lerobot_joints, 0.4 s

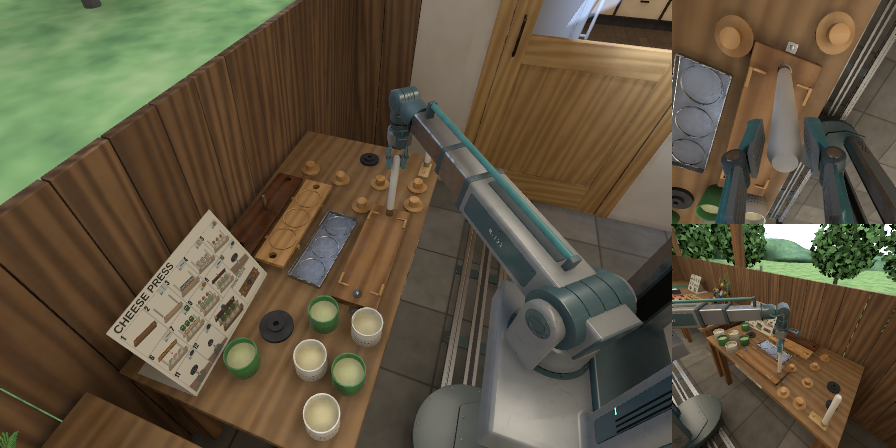R joints 48 95 93 134 0 -95 19, 506 -512 269, 0 0 -100, -92 -38 0, 35. Torso joints 682. Base. Camera 328 480 1030, 25 -64 -73, -93 -36 -1
{"j1.pos": 48.3, "j2.pos": 95.4, "j3.pos": 93.5, "j4.pos": 134.3, "j5.pos": 0.1, "j6.pos": -95.3, "j7.pos": 19.3, "grip.pos": 37, "t1.pos": 682.5, "forward.pos": 0.0, "left.pos": 0.0, "turn_left.pos": 0.0}

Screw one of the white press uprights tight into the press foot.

{"j1.pos": 48.4, "j2.pos": 95.4, "j3.pos": 94.6, "j4.pos": 133.6, "j5.pos": 0.1, "j6.pos": -95.4, "j7.pos": -38.7, "grip.pos": 37, "t1.pos": 682.5, "forward.pos": 0.0, "left.pos": 0.0, "turn_left.pos": 0.0}
